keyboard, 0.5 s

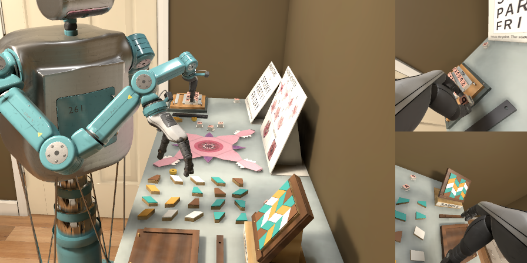R -48 535 1080, 0 100 0, 69 0 -72, 96, tips 15 -12 123, 21 106 124, 4 106 125. L -7 653 2001, 0 100 0, -8 0 -100, 9, tips 15 -30 124, 15 -63 125, 7 -44 63. Base. Camera 733, 1 38 93, 100 -3 0

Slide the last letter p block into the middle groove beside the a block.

L> x9 B -19 17 1.7
